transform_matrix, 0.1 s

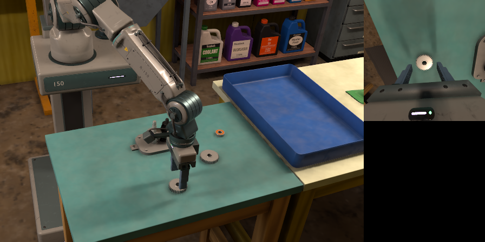R 673 184 846, 0 0 -100, -100 4 0, 65. Base. Camera 1511 -169 1676, -75 31 -58, 34 94 7
matrix: -0.037 -0.999 0.000 0.673 -0.999 0.037 0.002 0.184 -0.002 0.001 -1.000 0.846; gripper: 0.065
base: 0.000 0.000 0.000

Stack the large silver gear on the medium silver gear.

matrix: -0.037 -0.999 0.000 0.673 -0.999 0.037 0.002 0.185 -0.002 0.000 -1.000 0.842
